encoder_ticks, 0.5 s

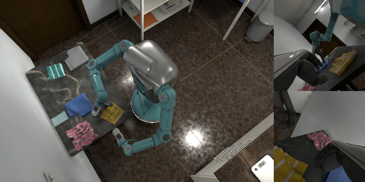R joints 75 21 -74 102 33 -82 61, 549 -21 814, -1 0 -100, 97 24 -1, 6, tips 15 36 124, 21 57 126, 4 57 125. L joints 43 39 -31 81 124 -70 -83, 513 147 822, 5 -67 -74, -5 74 -67, 30, tips 15 -24 124, 21 -70 125, 4 -69 126. Torso joints 208. Base. Camera 514 534 2409, -19 -31 -93, -81 59 -3
2896,2283,1205,3211,2428,1112,2747,6,15,36,124,21,57,126,4,57,125,2532,2492,1695,2971,3455,1256,1099,30,15,-24,124,21,-70,125,4,-69,126,208,0,0,2048

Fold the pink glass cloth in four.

2915,2279,1225,3171,2444,1113,2731,41,15,19,125,21,75,126,4,75,126,2529,2539,1679,3081,3370,1397,1253,36,15,-21,124,21,-73,125,4,-72,126,208,0,0,2048
